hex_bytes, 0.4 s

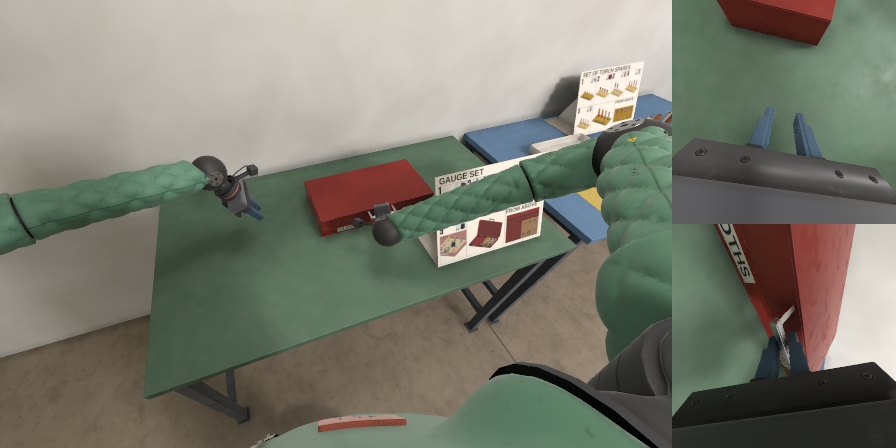R 161 722 664, 8 58 81, -20 -79 58, 14. L -245 644 605, 38 91 20, 33 7 -94, 29. Base. Head -14 49. Camera 795, 0 76 65, 100 0 0

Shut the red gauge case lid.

7FC8017DC7F47FF812BD1806803800800800800BD4800800800800800
